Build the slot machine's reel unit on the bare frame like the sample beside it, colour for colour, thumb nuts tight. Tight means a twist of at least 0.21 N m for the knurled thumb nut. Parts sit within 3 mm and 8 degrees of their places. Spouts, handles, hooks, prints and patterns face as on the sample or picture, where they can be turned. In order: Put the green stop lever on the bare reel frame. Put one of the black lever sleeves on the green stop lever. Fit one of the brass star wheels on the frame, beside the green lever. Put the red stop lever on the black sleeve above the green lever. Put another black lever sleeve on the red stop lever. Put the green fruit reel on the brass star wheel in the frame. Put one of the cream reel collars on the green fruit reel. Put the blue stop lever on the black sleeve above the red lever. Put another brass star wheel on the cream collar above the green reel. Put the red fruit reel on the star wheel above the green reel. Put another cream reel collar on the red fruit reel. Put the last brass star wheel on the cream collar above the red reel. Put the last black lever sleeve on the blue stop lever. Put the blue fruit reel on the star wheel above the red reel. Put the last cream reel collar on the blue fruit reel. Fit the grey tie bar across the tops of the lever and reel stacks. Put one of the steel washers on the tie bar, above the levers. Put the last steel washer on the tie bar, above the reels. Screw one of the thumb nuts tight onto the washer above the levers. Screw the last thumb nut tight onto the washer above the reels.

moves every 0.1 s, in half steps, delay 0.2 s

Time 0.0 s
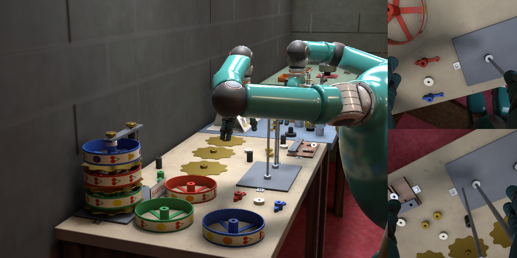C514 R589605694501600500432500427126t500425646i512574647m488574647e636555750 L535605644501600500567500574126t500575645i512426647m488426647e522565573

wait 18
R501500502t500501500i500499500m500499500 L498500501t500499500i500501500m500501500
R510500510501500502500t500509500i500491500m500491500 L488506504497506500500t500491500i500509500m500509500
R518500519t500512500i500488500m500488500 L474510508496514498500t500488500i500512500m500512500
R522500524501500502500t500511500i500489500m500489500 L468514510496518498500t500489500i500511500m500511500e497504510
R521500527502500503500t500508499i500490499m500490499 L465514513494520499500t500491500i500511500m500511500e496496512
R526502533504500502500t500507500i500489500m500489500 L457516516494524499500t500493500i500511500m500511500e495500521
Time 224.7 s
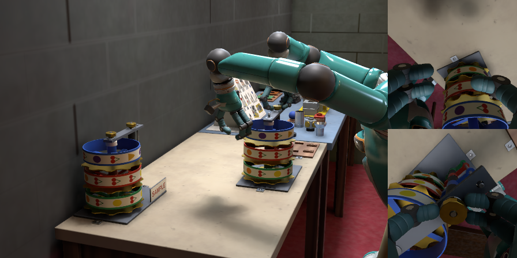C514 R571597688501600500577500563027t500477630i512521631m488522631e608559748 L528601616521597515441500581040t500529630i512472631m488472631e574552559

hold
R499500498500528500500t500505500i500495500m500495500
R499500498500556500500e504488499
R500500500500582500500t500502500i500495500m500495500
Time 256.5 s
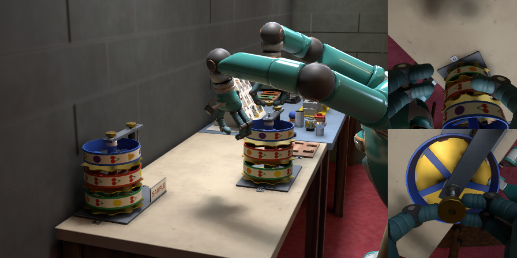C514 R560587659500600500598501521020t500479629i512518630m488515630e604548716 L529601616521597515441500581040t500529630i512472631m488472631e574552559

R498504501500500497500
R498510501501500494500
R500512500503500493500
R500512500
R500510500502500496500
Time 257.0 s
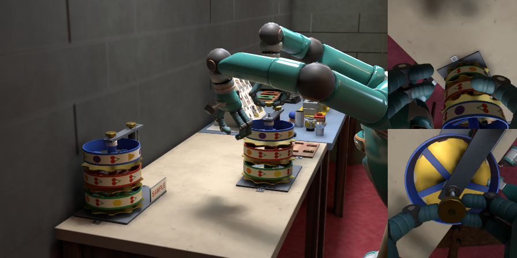C514 R560589659502600500598498521020t500479629i512518630m488515630e603549715 L529601616521597515441500581040t500529630i512472631m488472631e574552559

R500512500
R500512500500500497500
R500512500500500497500
R500510500
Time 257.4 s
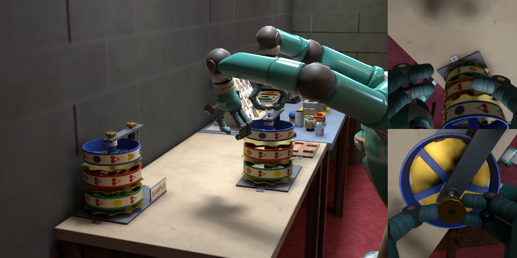C514 R560591659505600501598495521020t500479629i512518630m488515630e602550714 L529601616521597515441500581040t500529630i512472631m488472631e574552559

R500510500
R500512500
R500512500
R500510500
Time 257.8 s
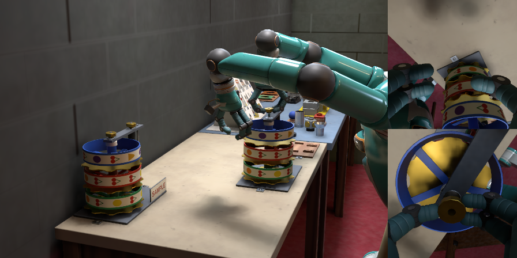C514 R560593659506600501598494521020t500479629i512518630m488515630e602552714 L529601616521597515441500581040t500529630i512472631m488472631e574552559

R500510500
R500510500
hold
hold
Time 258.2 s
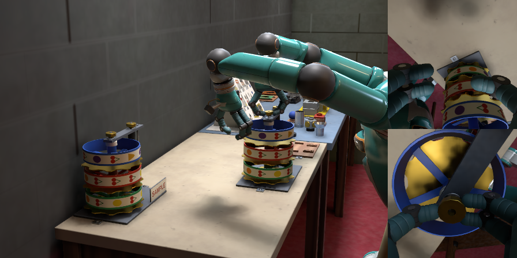C514 R560596659506600502598494521020t500479629i512518630m488515630e601553715 L529601616521597515441500581040t500529630i512472631m488472631e574552559

R497502502499510506500e505492511
R497500502498528511500
R497500502499562508500
R497500502500592503500t500507497e509486509
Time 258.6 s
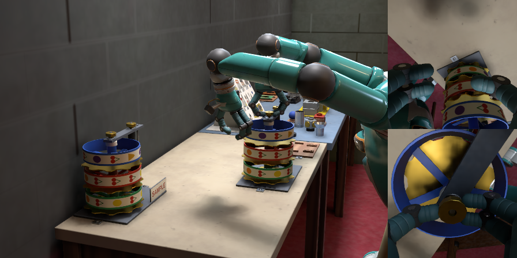C514 R560596659503600501599497516020t500479629i512518630m488515630e602552717 L529601616521597515441500581040t500529630i512472631m488472631e574552559

R498500504498606501500
R498500504500610500500e508482501
R498500504500612500500
R498500504500612500500e509478496
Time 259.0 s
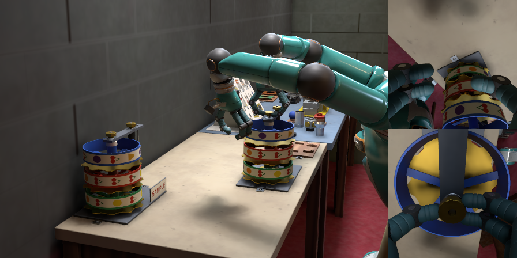C514 R560596659500600499588500452020t500479629i512518630m488515630e603549718 L529601616521597515441500581040t500529630i512472631m488472631e574552559

R500500503500610500500
R500500503500610500500e509480496
R500502503500612500500
R501500502500610500500e511480495
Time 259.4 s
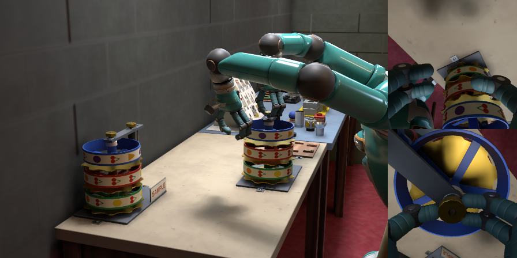C514 R560596659500600500526500403020t500479629i512518630m488515630e605545717 L529601616521597515441500581040t500529630i512472631m488472631e574552559

R501500502500610500500
R501500502500610500500e514476492
R503500500500610500500
R503500500500608500500
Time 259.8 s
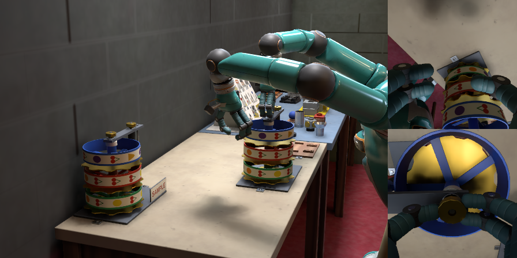C514 R560596659501600500447500415020t500479629i512518630m488515630e608540716 L528601616521597515441500581040t500529630i512472631m488472631e574552559

R502500499500608500500
R502502499500610500500e503496498
R500500497500610500500e498504501
R500500497500608500500
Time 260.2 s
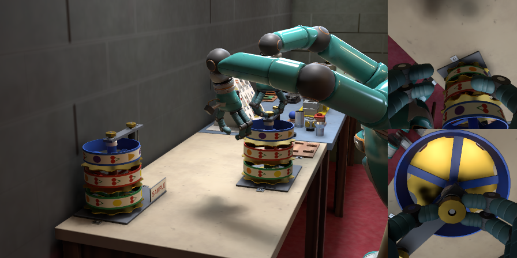C514 R560596659501600500402501479020t500479629i512518630m488515630e609538714 L528601616521597515441500581040t500529630i512472631m488472631e574552559

R500502497501608502500e500500500
R499500498501610502500e497504502
R498500497500610500500
R498502497500608500500e500500497
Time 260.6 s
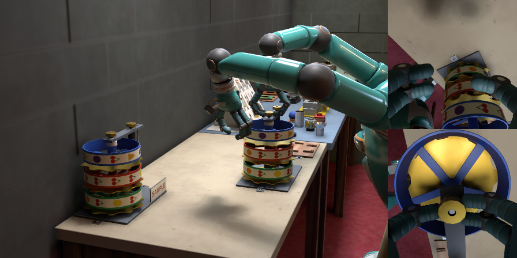C514 R560596659501600500417501556020t500479629i512518630m488515630e609538715 L529601616521597515441500581040t500529630i512472631m488472631e574552559

R498500497500608500500
R496500498500610500500
R496502498501610502500
R496500498501602502500
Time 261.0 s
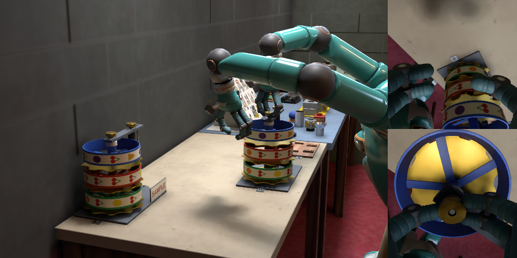C514 R560596659501600499483501599020t500479629i512518630m488515630e610537714 L529601616521597515441500581040t500529630i512472631m488472631e574552559

R496500501500564500500
R496500501500524500500
hold
hold
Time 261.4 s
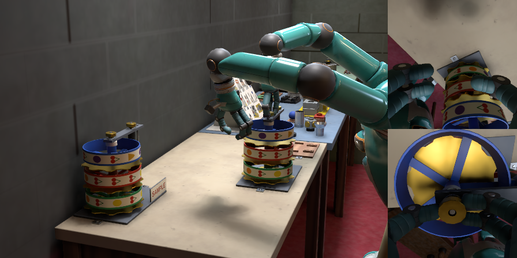C514 R560596659501600499540500592020t500479629i512518630m488515630e611535713 L529601616521597515441500581040t500529630i512472631m488472631e574552559

R500500500500500500500
hold
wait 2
R497500500500496500500i500493497
R496500501500486500500t500503499i500497499m500498499
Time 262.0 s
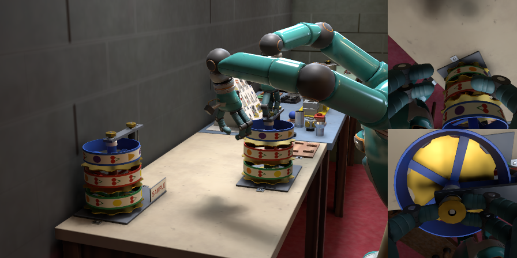C514 R560596659501600499541500591020t500479629i512518630m488515630e611535713 L529601616521597515441500581040t500529630i512472631m488472631e574552559

R496500501500450500500t500499500i500501500m500501500
R497500500498414501500t500498500i500502500m500502500
R497500500498398501500t500497500i500502500m500503500e488518511
R497500500500394500500
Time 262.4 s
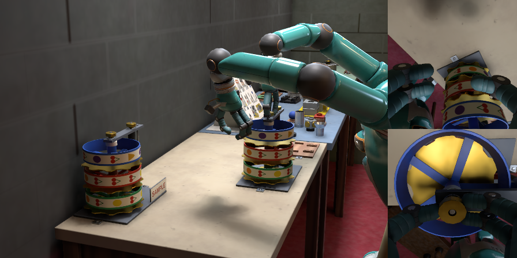C514 R560596659501600500526500597021t500479629i512519630m488516630e610536713 L529601616521597515441500581040t500529630i512472631m488472631e574552559

R499500498500394500500
R500502500500394500500t500501500e489518508
R501500502500394500500t500501500
R501498502500394500500
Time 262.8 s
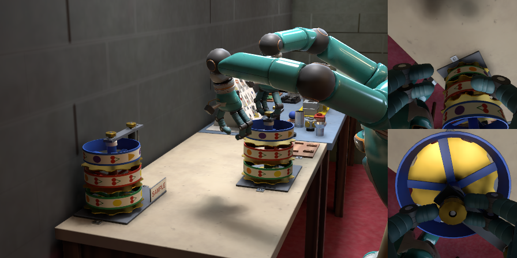C514 R560596659501600499452501588026t500476629i512521630m488519630e607541716 L529601616521597515441500581040t500529630i512472631m488472631e574552559

R500502500500396500500e489520505
R500500500500396500500m500499500
R500500500500394500500
R500500500500394500500e492516503
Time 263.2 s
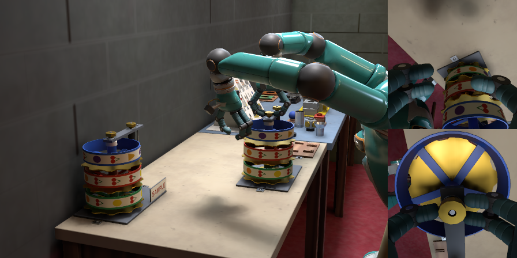C514 R560596659500600499402501519026t500477629i512521630m488519630e605545718 L529601616521597515441500581040t500529630i512472631m488472631e574552559

R500502500500394500500
R500500500500394500500
R498500501500396500500e492516499
R498500501500396500500
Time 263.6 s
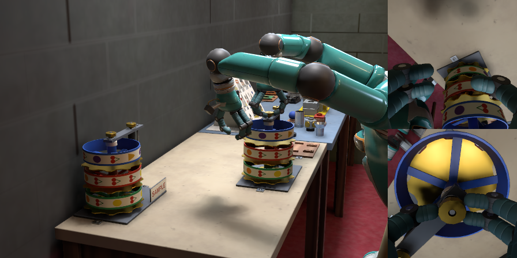C514 R560596659501600499417500444026t500477629i512521630m488519630e603550718 L529601616521597515441500581040t500529630i512472631m488472631e574552559

R500500500500394500500e496512501
R500500500500394500500
R500500500500394500500
R500500500500396500500e496512501
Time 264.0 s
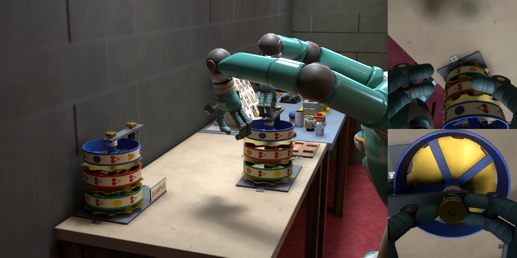C514 R560596659501600499480499402025t500477629i512521630m488518630e602553719 L529601616521597515441500581040t500529630i512472631m488472631e574552559

R500500500501396502500
R500500500500394500500
R500500500500394500500e497514502
R500500500500394500500
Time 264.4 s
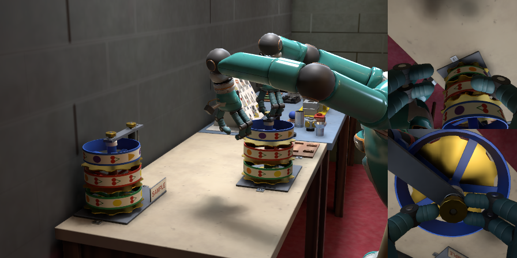C514 R560596659500600500555500416025t500477629i512521630m488519630e601556718 L528601616521597515441500581040t500529630i512472631m488472631e574552559

R500500500500394500500m500500499
R498502501500396500500e503494500
R498500501498396501500e504486502
R500498500498394501500
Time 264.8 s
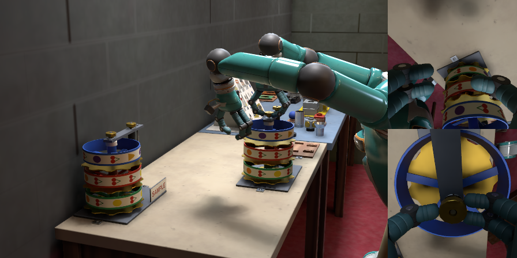C514 R560596659501600500595499470026t500477629i512521630m488519630e600558718 L529601616521597515441500581040t500529630i512472631m488472631e574552559

R500498500500394500500m500499500
R498502501500402500500e498504497
R500500500500438500500
Rm500498500
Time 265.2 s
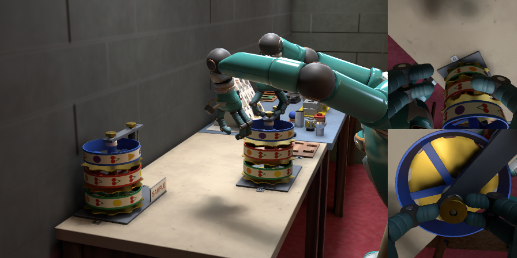C514 R560596659501600499585500553026t500477629i512521630m488519630e600558718 L529601616521597515441500581040t500529630i512472631m488472631e574552559

R500500500500496500500
hold
hold
R500500500500528500500t500505500i500496500m500500501
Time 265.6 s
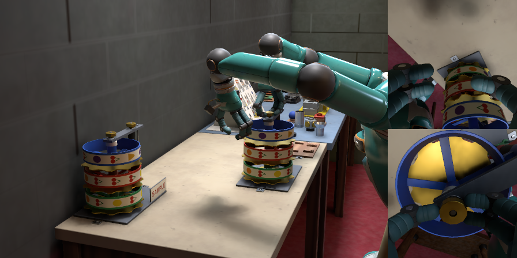C514 R560596659501600499573500568025t500477629i512521630m488519630e600557718 L529601616521597515441500581040t500529630i512472631m488472631e574552559

R498500501500558500500
R498500501500582500500t500502500i500495500
R500500500500598500500i500499500m500498499
R501500502500606500500t500504497i500497498m500495497e504482499
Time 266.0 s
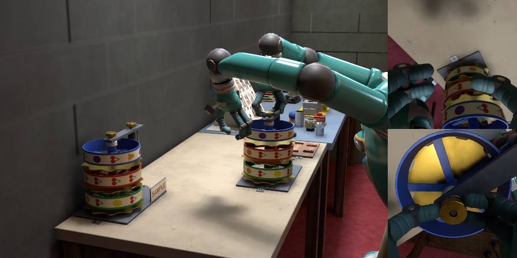C514 R560596659501600499585500552023t500479629i512519631m488519631e600557718 L529601616521597515441500581040t500529630i512472631m488472631e574552559

R500500500500608500500t500507496i500495497m500493496
R500500500500608500500t500506498i500496498m500495498
R500500500500608500500t500506498i500495498m500495498e506486501
R500500500500608500500
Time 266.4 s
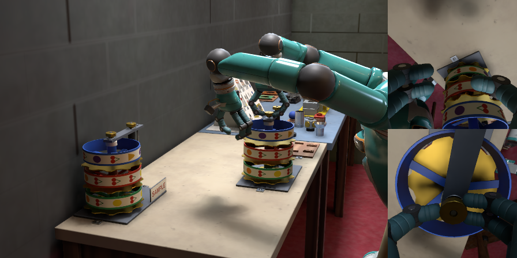C514 R560596659500600499598500479022t500480629i512519630m488518630e601555718 L529601616521597515441500581040t500529630i512472631m488472631e574552559

R500500500500610500500
R500500500500610500500m500495498e507484500
R500500500500608500500t500506497
R500500500500608500500e509482499
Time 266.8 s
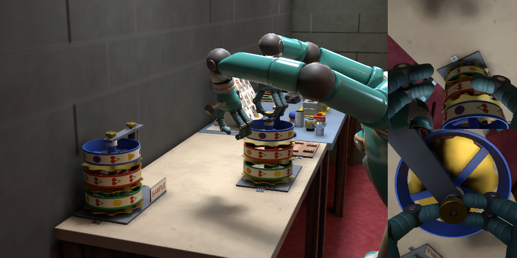C514 R560596659500600500553500415021t500480629i512519630m488518630e602552719 L529601616521597515441500581040t500529630i512472631m488472631e574552559

R500500500499608498500t500507497i500494498m500494498
R500500500500608500500e509480496
R499500498500608500500i500494497
R499500498500608500500t500508496i500494497
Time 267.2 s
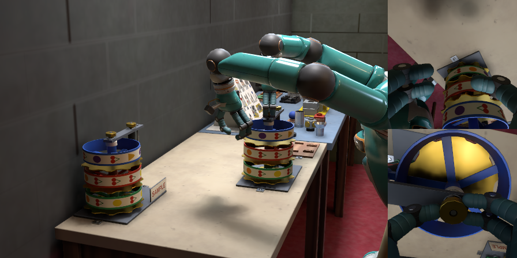C514 R560596659501600500476500403021t500480629i512519630m488518630e603549718 L529601616521597515441500581040t500529630i512472631m488472631e574552559

R499500498500608500500e511480495
R499500498500608500500
R499500498500610500500
R499500498500610500500e511480492
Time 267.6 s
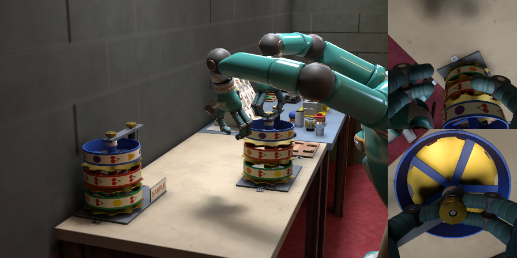C514 R560596659501600500414500449020t500480629i512518630m488517630e605545717 L529601616521597515441500581040t500529630i512472631m488472631e574552559

R497500500500608500500
R497500500500608500500e512478489
R497500500500608500500
R497500500500608500500e504492495
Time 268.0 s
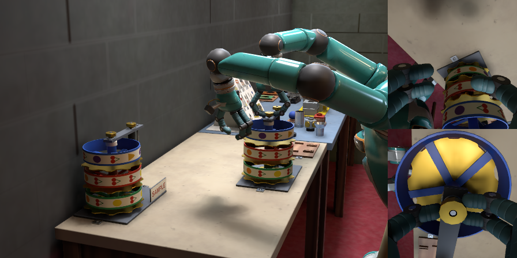C514 R560596659501600500404501527020t500480629i512518630m488517630e608540716 L529601616521597515441500581040t500529630i512472631m488472631e574552559

R497500500500608500500
R497500500500608500500e500502500
R497500500500608500500
R498500501500608500500
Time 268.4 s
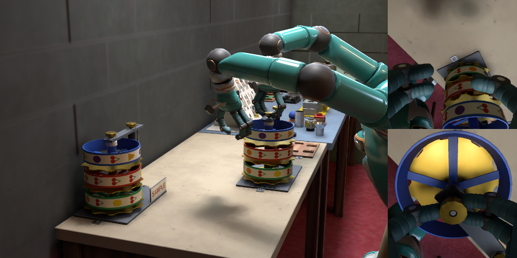C514 R560596659501600499461501592020t500480629i512518630m488517630e609538714 L529601616521597515441500581040t500529630i512472631m488472631e574552559

R498500501500602500500
R498500501500564500500
R498500501500524500500
hold
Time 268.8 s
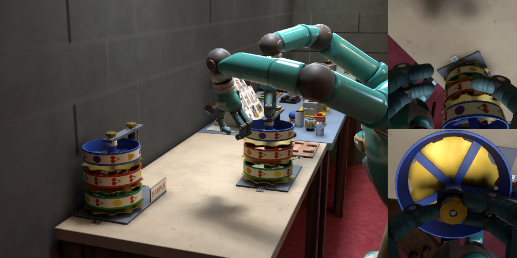C514 R560596659500600499534501594020t500480629i512518630m488517630e610536713 L529601616521597515441500581040t500529630i512472631m488472631e574552559

hold
R498500501502496499500t500506497i500495498m500495498
R498500501502486499500t500502499i500498499m500498499
R498500501500450500500t500499500i500501500m500501500e497504502
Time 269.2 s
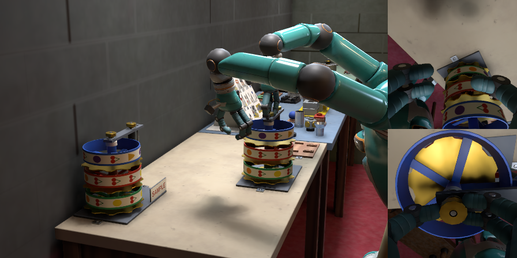C514 R560596659500600499538501592020t500480629i512519630m488517630e611536713 L529601616521597515441500581040t500529630i512472631m488472631e574552559

R498500501498414501500t500498500i500502500m500502500
R500500500500398500500t500498500i500502500m500502500
R500500500500394500500e487520509
R500500500500394500500m500501500
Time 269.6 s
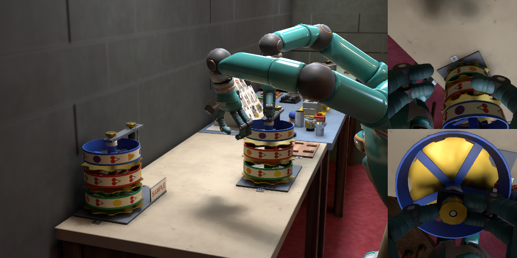C514 R560596659500600499495501600024t500478629i512520630m488519631e609538715 L529601616521597515441500581040t500529630i512472631m488472631e574552559

R503500500500396500500
R501502502500396500500e489520508
R500500500500394500500m500501500
R500500500500394500500
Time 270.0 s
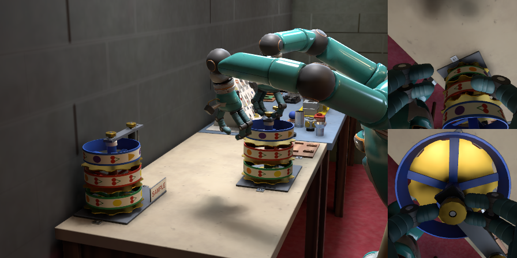C514 R560596659500600499427501568026t500477629i512521630m488520631e606543717 L529601616521597515441500581040t500529630i512472631m488472631e574552559

R500500500500396500500e492514503
R501500502500396500500t500501500
R501500502502394499500
R498502501500394500500
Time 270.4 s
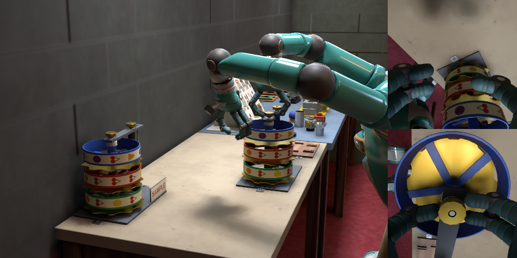C514 R560596659500600499400500497027t500477629i512521630m488521631e605546718 L529601616521597515441500581040t500529630i512472631m488472631e574552559

R497500500500396500500e493514500
R500500500500396500500
R500500500500396500500
R500502500500394500500e493516500
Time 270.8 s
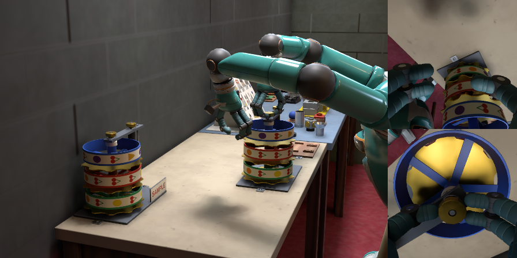C514 R560596659500600500431500428026t500477629i512521630m488521631e603550719 L528601616521597515441500581040t500529630i512472631m488472631e574552559

R500500500500394500500
R500500500500396500500
R500500500500396500500e494512499
R497500500500394500500
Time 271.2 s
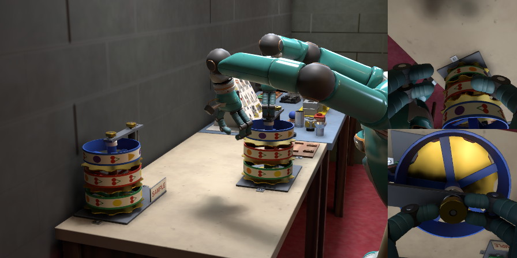C514 R560596659500600499502499400026t500477629i512521630m488521631e601554719 L529601616521597515441500581040t500529630i512472631m488472631e574552559

R499500498500394500500
R500500500500396500500e497508500
R500500500500396500500
R500500500500396500500
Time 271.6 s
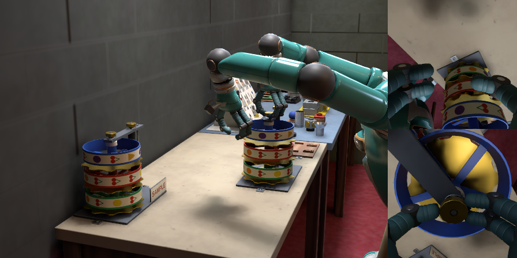C514 R560596659501600499571499430026t500477629i512521630m488521631e600556718 L529601616521597515441500581040t500529630i512472631m488472631e574552559

R500500500500394500500e502496499
R500500500500394500500e506486501
R500498500498396501500
R499500498498396501500
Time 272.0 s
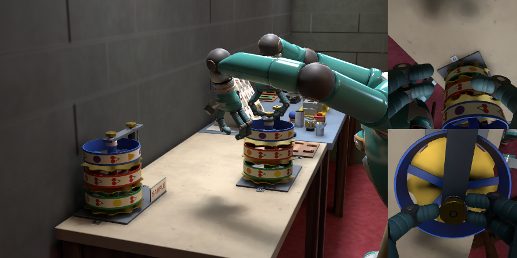C514 R560596659501600500600499490026t500477629i512521630m488521631e600557718 L529601616521597515441500581040t500529630i512472631m488472631e574552559

R499502498500402500500
R500502500500438500500e499500498
R500500500500476500500
hold
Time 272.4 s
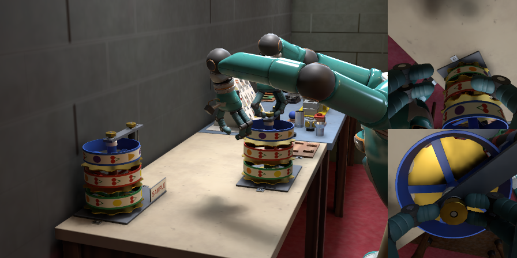C514 R560596659501600499575500566026t500478629i512521630m488521631e600558718 L528601616521597515441500581040t500529630i512472631m488472631e574552559

hold
R500500500500528500500t500504500i500496500m500495500
R500500500500558500500t500505500i500495500
R500498500500584500500m500495500
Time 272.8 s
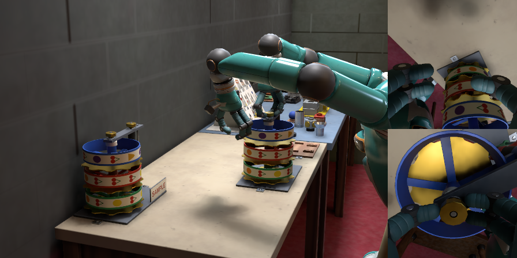C514 R560596659501600499574500568026t500478629i512521630m488521631e600558718 L529601616521597515441500581040t500529630i512472631m488472631e574552559

R500500500500600500500t500501499i500499500m500499499
R500500500500606500500t500504497i500497498m500496497e506482501
R500500500500608500500t500507496i500494497m500494496
R500500500500610500500t500508496i500494497
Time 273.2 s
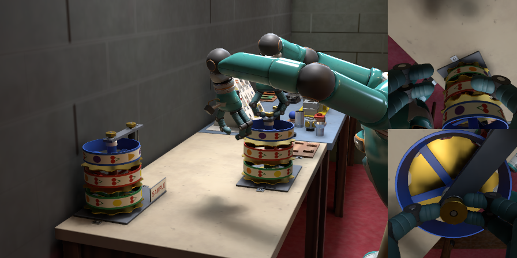C514 R560596659501600499599499510022t500479630i512519631m488519631e601556719 L529601616521597515441500581040t500529630i512472631m488472631e574552559

R500500500500608500500t500508496i500493497m500493497e503488498
R500498500500608500500m500493497
R500498500500610500500e506482498
R500498500500610500500
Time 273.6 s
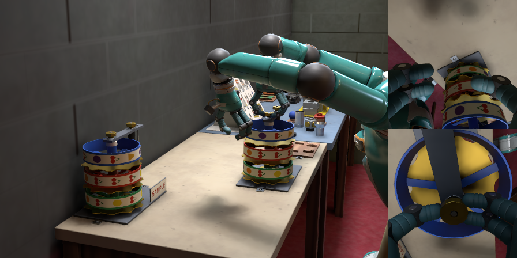C514 R560597659500600499583499444021t500481629i512519630m488518630e601554719 L529601616521597515441500581040t500529630i512472631m488472631e574552559

R500498500500608500500i500493497e508480497
R499498498500608500500
R499498498500610500500
R499498498500610500500e508482494
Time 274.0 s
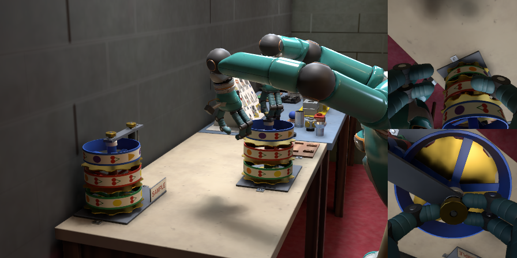C514 R560596659500600500507500400020t500481629i512519630m488518630e603549719 L529601616521597515441500581040t500529630i512472631m488472631e574552559

R499498498500608500500
R499498498500608500500e511480495
R497498500500608500500
R497498500500610500500e510480493
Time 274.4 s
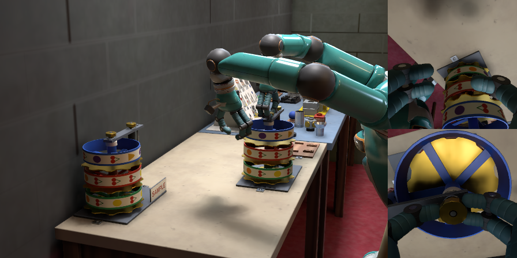C514 R560596659500600500440500420020t500480629i512518630m488517630e604547718 L529601616521597515441500581040t500529630i512472631m488472631e574552559

R497500500500610500500
R497500500500608500500e511478492
R498498501500608500500
R498498501500610500500e513478491
